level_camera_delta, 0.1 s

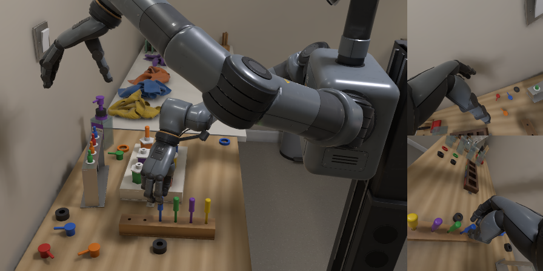R -75 637 853, 1 100 1, -42 1 -91, 19, tips 17 29 123, 25 64 125, 6 64 125, -13 40 66. L -247 302 806, 0 100 0, 98 0 20, 96, tips 17 13 122, 29 -106 123, 6 -107 125, -18 -107 121. Base. Camera 764, 3 47 88, 100 -6 0

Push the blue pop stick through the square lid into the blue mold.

R500514500500500500491t500504500i499494500m500495500r500500500 L500500500 B500500500
